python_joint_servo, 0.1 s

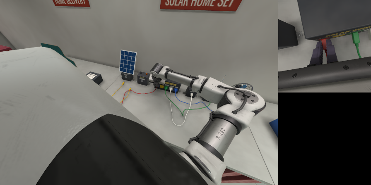R joints 15 101 -96 103 72 -71 72, 743 340 57, 45 18 -88, 37 -93 -1, 11. Torso joints 603. Base. Camera 229 56 546, 51 48 -71, 69 -73 0
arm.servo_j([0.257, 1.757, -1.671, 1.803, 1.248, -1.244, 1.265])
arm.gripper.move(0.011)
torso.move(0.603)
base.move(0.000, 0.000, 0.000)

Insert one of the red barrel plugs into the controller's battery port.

arm.servo_j([0.257, 1.758, -1.671, 1.804, 1.251, -1.247, 1.265])
arm.gripper.move(0.026)
